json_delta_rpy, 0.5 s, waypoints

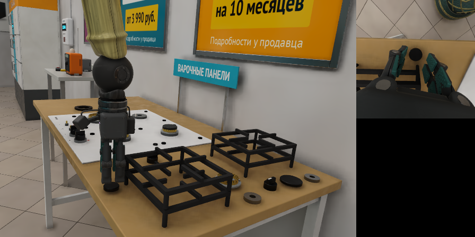R 391 -569 52, 0 0 -100, 43 90 0, 49. Base. Camera 69 -1113 344, 68 70 -24, 73 -68 7

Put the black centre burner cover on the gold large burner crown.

{"arm": {"position": {"x": 0.0, "y": 0.4, "z": -29.5}, "rotation": {"roll": -0.1, "pitch": -0.2, "yaw": 0.0}}}
